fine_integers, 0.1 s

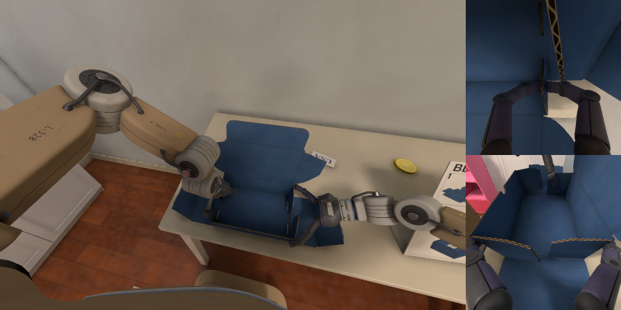R 386 -101 833, -1 88 -47, 100 1 0, 126, tips 0 -99 128, 0 100 130. L 420 124 823, 44 -6 -90, 2 100 -6, 0, tips 0 10 129, 0 -5 130. Base. Camera 119 16 1371, 65 15 -75, 22 -98 -1
38605,-10142,83315,-15458,-15690,-9287,12610,0,-9869,12791,0,10046,12979,42003,12414,82309,76,26840,-799,0,0,954,12920,0,-538,12998,0,0,0

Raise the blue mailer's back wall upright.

38817,-10141,83317,-15383,-15740,-9224,12610,0,-9469,13091,0,9346,13479,42072,12403,82102,106,26871,-830,0,0,239,12684,0,941,11905,-14,0,0
